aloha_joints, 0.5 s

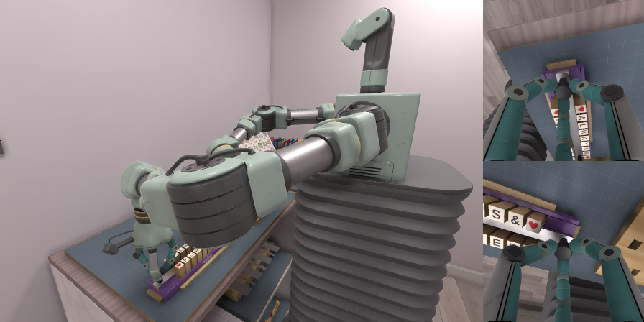R joints 90 -16 -110 73 -108 84 -11, 427 179 80, 0 0 -100, -26 -97 0, 20, tips 0 -18 146, 16 8 146, -15 8 146. L joints 75 70 -87 97 -125 95 14, 446 455 80, 0 0 -100, 96 27 0, 19, tips 0 17 146, 15 -9 146, -16 -9 147. Torso joints 388. Base. Camera 42 754 492, 46 -84 -28, -88 -47 -2
[1.304, 1.230, -1.517, 1.697, -2.186, 1.658, 0.250, 0.14, 0.000, 0.017, 0.146, 0.015, -0.009, 0.146, -0.016, -0.009, 0.147, 1.579, -0.281, -1.912, 1.276, -1.890, 1.470, -0.198, 0.14, 0.000, -0.018, 0.146, 0.016, 0.008, 0.146, -0.015, 0.008, 0.146, 0.388, 0.000, 0.000, 0.000]

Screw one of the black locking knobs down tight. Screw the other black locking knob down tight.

[1.397, 1.229, -1.641, 1.703, -2.147, 1.606, -1.041, 0.03, 0.000, 0.004, 0.140, -0.002, 0.002, 0.136, 0.003, -0.001, 0.137, 1.518, -0.261, -1.825, 1.277, -2.022, 1.576, 1.089, 0.03, 0.000, -0.005, 0.140, -0.001, 0.001, 0.137, 0.002, -0.001, 0.136, 0.388, 0.000, 0.000, 0.000]
